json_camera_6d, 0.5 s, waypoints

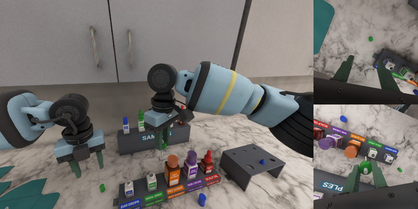R 18 126 343, 0 94 34, -66 26 -70, 25. L -216 206 338, 0 94 35, 87 -17 46, 52. Base. Camera 473, 0 -94 -34
{"right": {"position": [0.018, 0.126, 0.343], "rotation": [0.749, 0.224, -0.623, -0.662, 0.257, -0.704], "gripper": 0.025}, "left": {"position": [-0.216, 0.206, 0.338], "rotation": [-0.490, -0.304, 0.817, 0.872, -0.171, 0.459], "gripper": 0.052}, "base": [0.000, 0.000, 0.000]}

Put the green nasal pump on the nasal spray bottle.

{"right": {"position": [0.018, 0.126, 0.344], "rotation": [0.749, 0.223, -0.624, -0.662, 0.257, -0.704], "gripper": 0.022}, "left": {"position": [-0.216, 0.206, 0.339], "rotation": [-0.490, -0.302, 0.818, 0.872, -0.172, 0.459], "gripper": 0.052}, "base": [-0.001, 0.068, -0.079]}
